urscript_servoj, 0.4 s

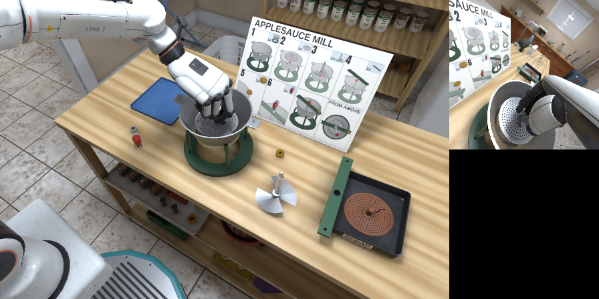R joints -7 17 100 -67 79 83, 632 -78 152, 1 -6 -100, 20 -98 6, 3, tips 21 54 176, 34 77 178, 8 79 177, -14 61 79, -31 60 72. Torso joints 462. Base. Camera 212 -464 729, 46 40 -79, 62 -79 -3
servoj([-0.1185, 0.2984, 1.7495, -1.1682, 1.3708, 1.4463])
rq_move(250)
set_thumb([0.021, 0.054, 0.176])
set_index([0.034, 0.077, 0.178])
set_middle([0.008, 0.079, 0.177])
set_ring([-0.014, 0.061, 0.079])
set_little([-0.031, 0.060, 0.072])
set_torso([0.462])
set_base([0.000, 0.000, 0.0000])

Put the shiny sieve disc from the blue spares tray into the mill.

servoj([-0.1195, 0.3351, 1.7876, -1.1698, 1.3035, 1.5321])
rq_move(255)
set_thumb([0.022, 0.070, 0.170])
set_index([0.031, 0.068, 0.175])
set_middle([0.009, 0.071, 0.174])
set_ring([-0.015, 0.061, 0.079])
set_little([-0.031, 0.059, 0.073])
set_base([0.000, 0.000, 0.0001])
